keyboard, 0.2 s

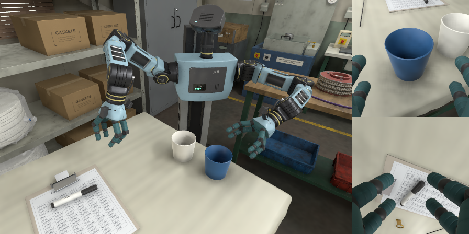R -220 437 542, -24 95 -22, 88 11 -46, 38, tips 19 -27 130, 19 27 131, -19 27 131, -19 -27 131. L 245 463 567, -82 44 -36, -40 0 91, 104, tips 19 60 131, 19 -60 131, -19 -60 131, -19 60 132. Camera 1355, 1 54 84, 100 -2 0

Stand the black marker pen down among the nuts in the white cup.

R> a18 f16 s37 k5 e6 j1 z4 index 0 -1 1 middle 0 -1 1 ring 0 1 1
